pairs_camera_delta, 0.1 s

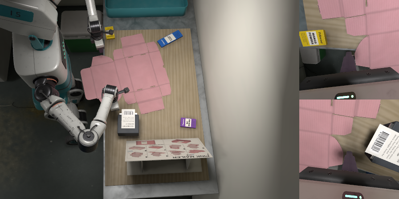R -208 47 1660, -4 34 94, 26 91 -32, 0. L -312 -315 1789, -4 35 94, 26 91 -32, 0. Base. Camera 1616, 4 -35 -94

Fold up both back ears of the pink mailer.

R: position x=+42 y=-1 z=+1 rotation rx=+0.0 ry=-0.1 rz=+0.0 | L: position x=+36 y=-18 z=+7 rotation rx=+0.0 ry=-0.1 rz=+0.0 | base forward=+0 left=+0 turn_left=+0.0
